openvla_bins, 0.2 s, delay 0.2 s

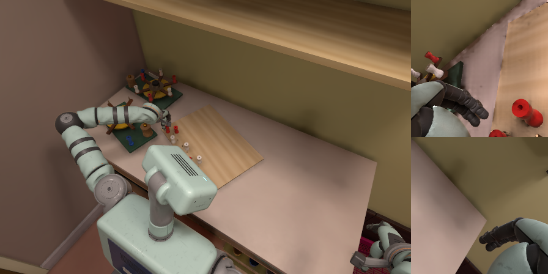R 376 253 533, 2 61 79, 53 -68 51, 81, tips 13 -10 103, 18 89 104, 3 90 105. L -192 -61 1135, 3 61 79, -19 78 -59, 39, tips 13 -13 104, 20 -64 105, 5 -66 105. Base. Camera 919, -3 -61 -79

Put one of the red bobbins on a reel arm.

128 128 128 128 128 128 255 128 128 128 128 128 128 128 128 128 128 129 130 128 128 128 75 128 124 127 128 129 128 128 129 128 128 128 128
